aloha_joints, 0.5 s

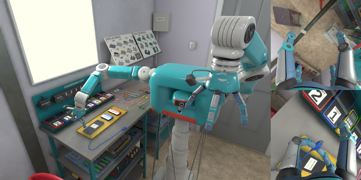R joints 45 87 -59 95 -113 84 26, 407 -608 81, -2 -43 -90, -100 5 0, 7, tips 0 -10 110, 75 0 122, 0 10 110, -76 0 122. L joints 127 34 -104 27 -52 114 -70, 539 219 486, 0 -1 -100, 0 -100 1, 126, tips 0 73 123, 73 0 123, 0 -73 123, -73 0 123. Torso joints 508. Base. Camera 984 247 741, -76 -49 -42, -54 84 -2
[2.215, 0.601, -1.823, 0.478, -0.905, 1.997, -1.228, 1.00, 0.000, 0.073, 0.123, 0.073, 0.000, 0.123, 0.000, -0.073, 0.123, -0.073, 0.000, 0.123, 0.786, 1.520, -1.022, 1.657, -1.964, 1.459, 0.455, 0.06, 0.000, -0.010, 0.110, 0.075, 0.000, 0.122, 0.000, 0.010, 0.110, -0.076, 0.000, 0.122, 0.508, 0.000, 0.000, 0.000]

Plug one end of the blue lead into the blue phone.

[2.215, 0.601, -1.823, 0.479, -0.905, 1.997, -1.228, 1.00, 0.000, 0.073, 0.123, 0.073, 0.000, 0.123, 0.000, -0.073, 0.123, -0.073, 0.000, 0.123, 0.775, 1.528, -1.023, 1.634, -1.963, 1.431, 0.420, 0.00, 0.000, 0.001, 0.102, 0.075, 0.000, 0.121, 0.000, -0.006, 0.097, -0.076, 0.000, 0.122, 0.508, 0.000, 0.000, 0.000]
